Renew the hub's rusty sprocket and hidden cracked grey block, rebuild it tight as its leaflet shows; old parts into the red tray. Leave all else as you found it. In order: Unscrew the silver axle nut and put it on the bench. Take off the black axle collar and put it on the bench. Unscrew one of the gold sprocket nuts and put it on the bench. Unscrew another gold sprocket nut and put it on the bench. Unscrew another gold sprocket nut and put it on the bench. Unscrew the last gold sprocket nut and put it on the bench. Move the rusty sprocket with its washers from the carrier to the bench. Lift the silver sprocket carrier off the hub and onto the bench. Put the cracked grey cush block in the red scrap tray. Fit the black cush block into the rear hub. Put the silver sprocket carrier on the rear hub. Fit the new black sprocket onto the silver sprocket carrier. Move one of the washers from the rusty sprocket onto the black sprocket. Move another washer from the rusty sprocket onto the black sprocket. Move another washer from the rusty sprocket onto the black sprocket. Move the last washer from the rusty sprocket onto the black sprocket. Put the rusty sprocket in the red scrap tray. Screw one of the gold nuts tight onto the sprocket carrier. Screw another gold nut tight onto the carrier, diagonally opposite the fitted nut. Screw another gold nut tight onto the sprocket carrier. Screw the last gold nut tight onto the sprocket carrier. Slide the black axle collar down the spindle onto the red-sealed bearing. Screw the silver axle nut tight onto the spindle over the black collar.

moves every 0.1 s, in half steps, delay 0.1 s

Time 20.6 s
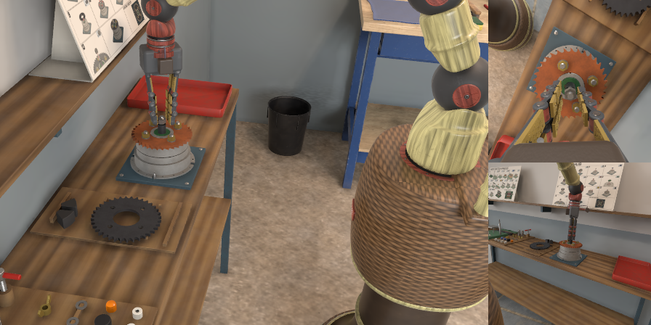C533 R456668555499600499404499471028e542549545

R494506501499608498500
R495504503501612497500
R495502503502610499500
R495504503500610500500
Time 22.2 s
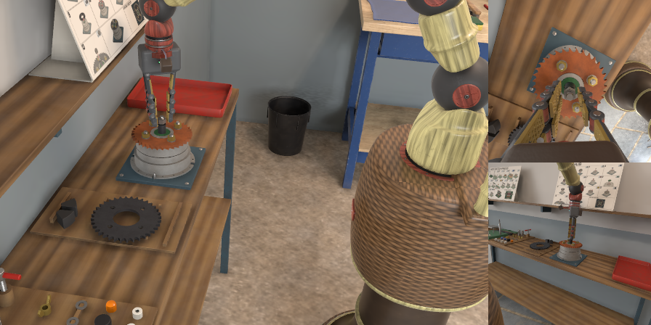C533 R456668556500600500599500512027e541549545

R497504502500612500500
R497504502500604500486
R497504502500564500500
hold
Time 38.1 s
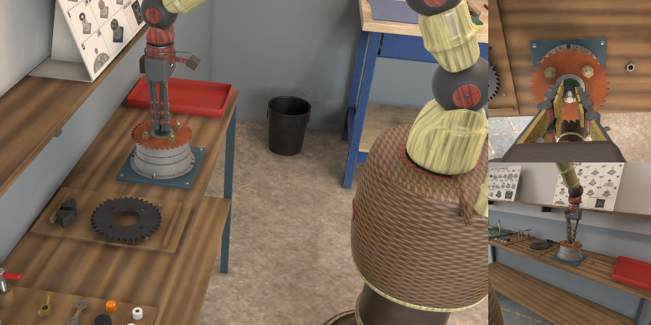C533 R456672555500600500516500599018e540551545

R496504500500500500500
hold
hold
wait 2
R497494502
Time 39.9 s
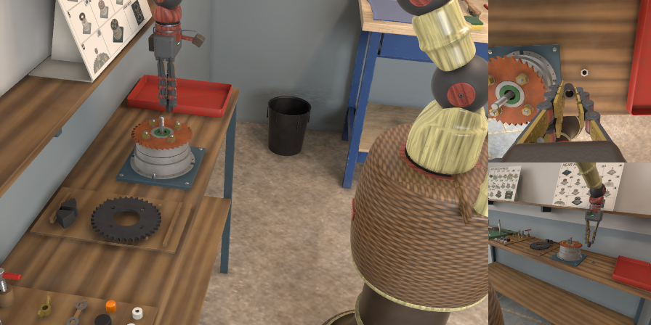C533 R458673590500600499516501599018e539558563

R499568596
R499566580
R498564559
R497556534
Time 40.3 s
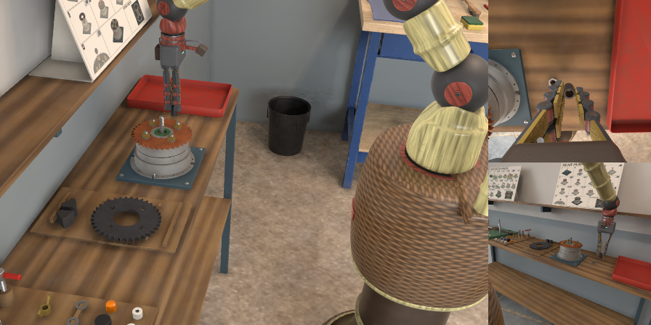C533 R459687608500600499516501599018e536569573

R495550515502500499500
R494538506
R495528503
R495518503
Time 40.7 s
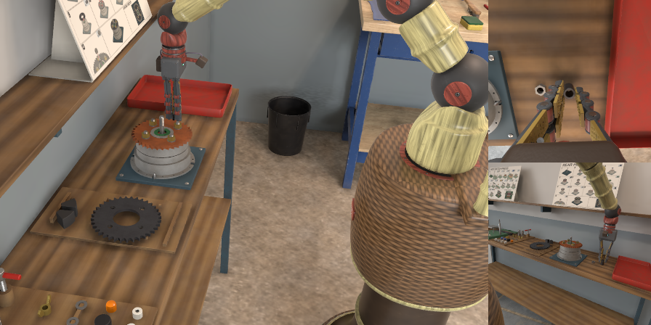C533 R459695609501600500516500599019e534574575

R497512502
hold
hold
R498504504500500500500
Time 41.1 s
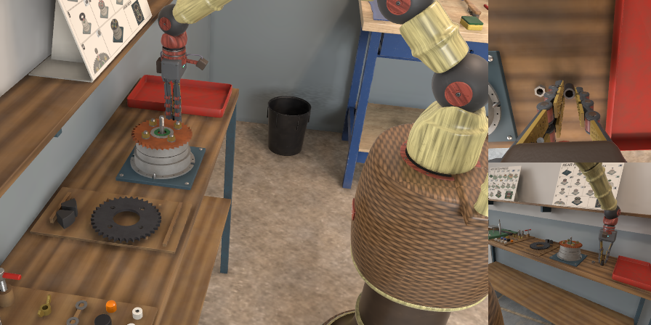C533 R459695609500600500516500599018e534575575

hold
hold
hold
R495506503499500498512
hold
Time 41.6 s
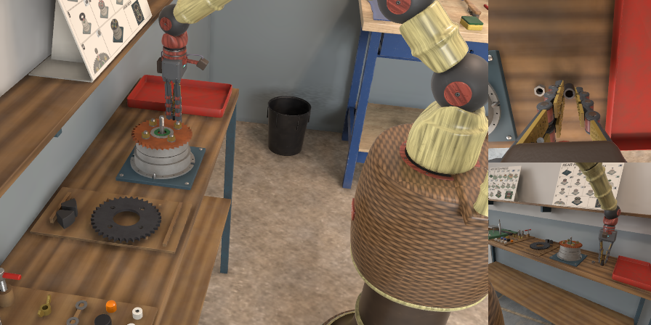C533 R459695609500600500516500599018e534574575

hold
hold
hold
hold
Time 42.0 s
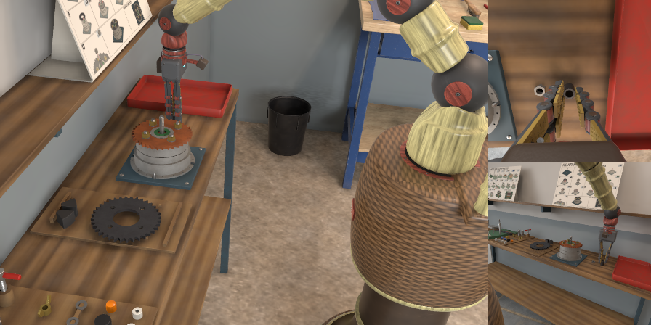C533 R459695609500600500516500599022e534574575

hold
hold
hold
hold
R495500503
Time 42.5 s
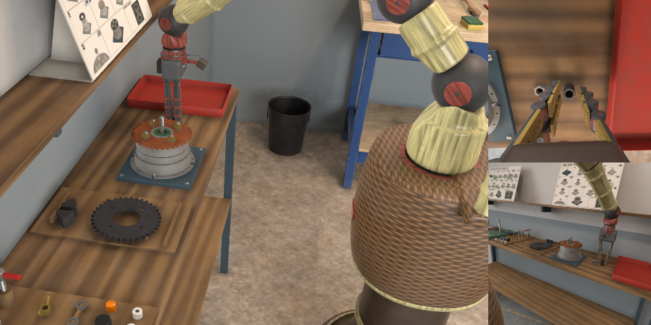C533 R459695609500600500516500599031e534574575

R494494501
R491476489
R490460471500500500500
R483446445500500504500
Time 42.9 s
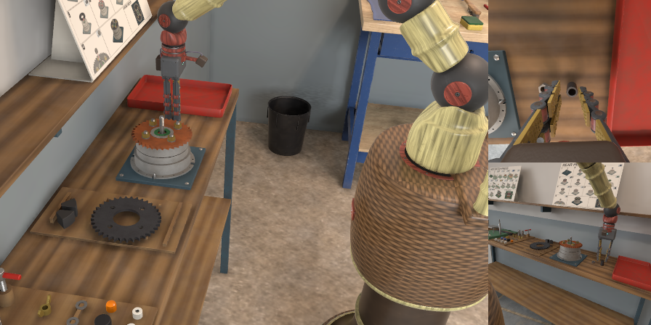C533 R458689606500600500516500599031e535570572

R480442421
R479438410500500504500
R477440407500500504500
R476442405500502504500
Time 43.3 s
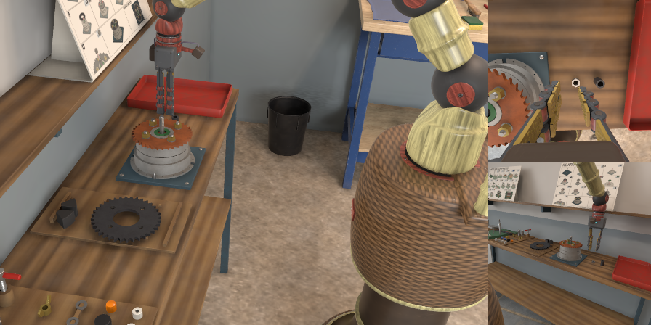C533 R454675586495600501516499599031e539558561

R477444404498502504500
R476446402498500504500
R475450401
R475470401498500501500
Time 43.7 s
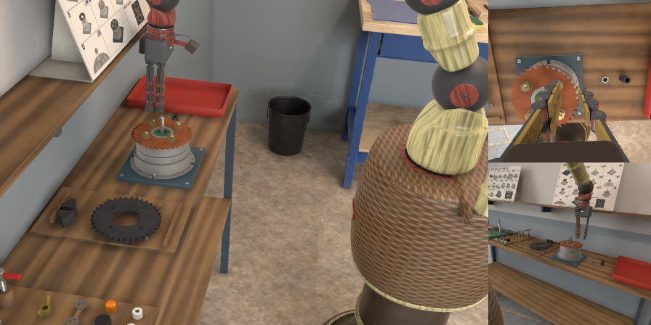C533 R450663564492600502516500599031e542549549

R478496408
R481524434
R486538462
R492538486
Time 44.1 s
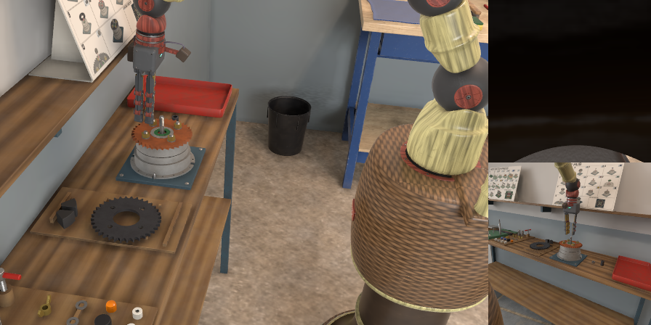C533 R447665549492600502516500599031e540550542

R495526499
R497514502
hold
hold
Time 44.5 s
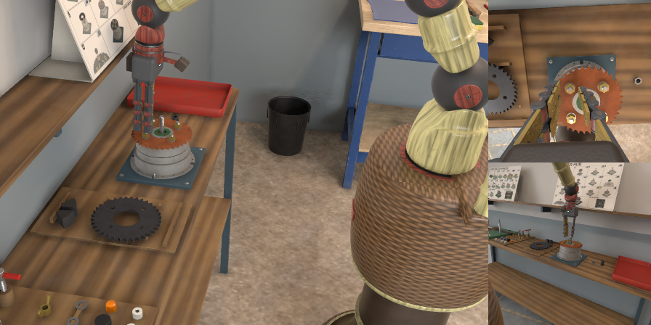C533 R447668548492600501516500599031e539551542

hold
R495508503
R495514503501500497500
R493520504500500496500
R493526504499500494500
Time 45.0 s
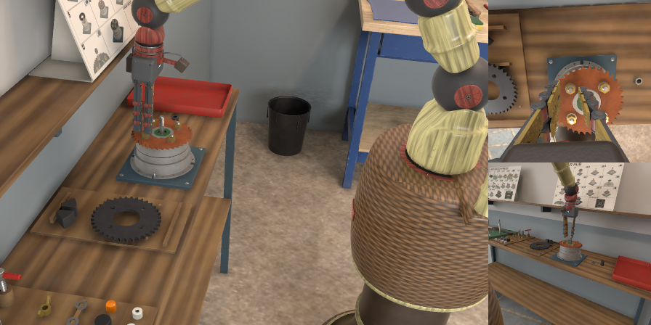C533 R446670548493600501516500599031e538552542

R493526504499500491500
R495524503499500491500
R495514503500500493500
R497512502499500494500
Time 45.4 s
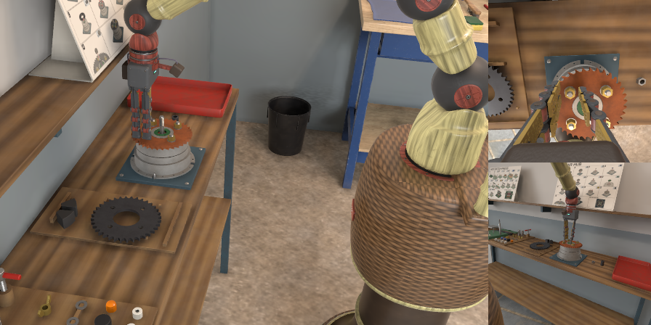C533 R446674549499600500516500599031e534557542

hold
hold
hold
R498504504500500500478
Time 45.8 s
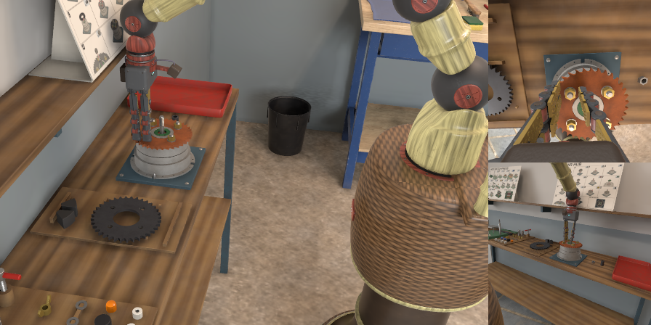C533 R446674549500600500516500599030e533558543

hold
hold
hold
hold
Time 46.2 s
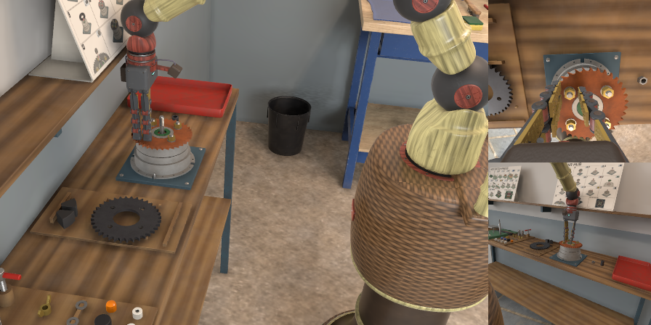C533 R446674549500600500516500599018e533557543

hold
hold
hold
hold
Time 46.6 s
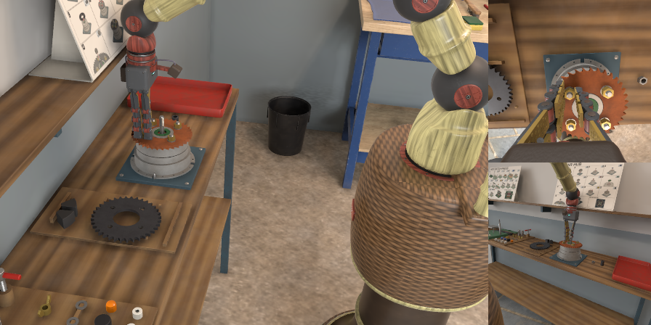C533 R446674549500600500516500599016e533557543

hold
hold
hold
R496504500500456500500
